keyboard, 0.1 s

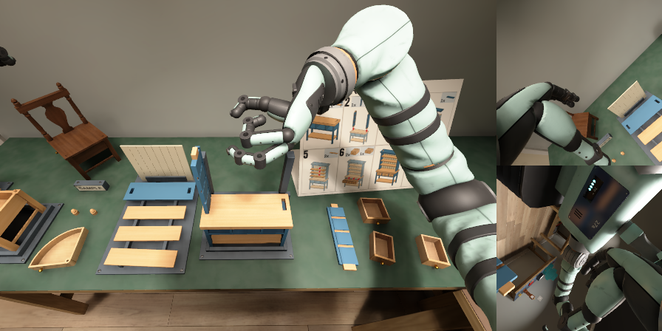R -21 160 194, -98 21 4, -3 8 -100, 33, tips 13 8 94, 13 70 94, 5 37 62. L -317 113 234, 0 100 0, 1 0 -100, 81, tips 13 10 103, 18 -89 104, 3 -90 105. Base. Camera 522, 0 75 66, 100 0 0

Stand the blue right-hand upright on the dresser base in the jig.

R> d21 f6 s3 e4 l5 z2 index 0 0 -1 middle 0 0 2
